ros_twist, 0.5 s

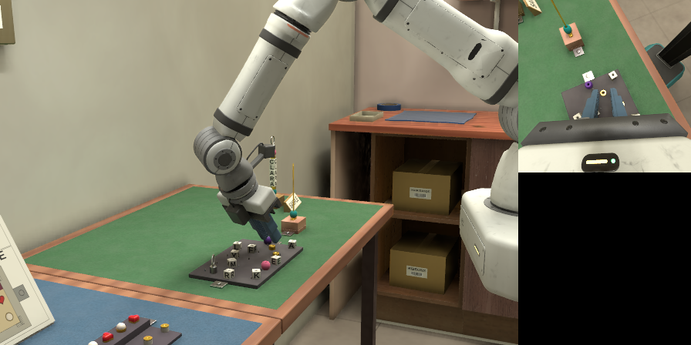R 531 -34 43, -33 -47 -82, -82 57 0, 20. Base. Camera 357 1130 430, 16 -96 -22, -99 -16 -2

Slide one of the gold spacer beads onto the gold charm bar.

twist: {linear: {x: -0.006, y: -0.018, z: -0.002}, angular: {x: 0.00, y: 0.00, z: 0.40}}
gripper: {position: 0.020}
cmd_vel: {linear: {x: 0.000, y: 0.000}, angular: {z: 0.000}}
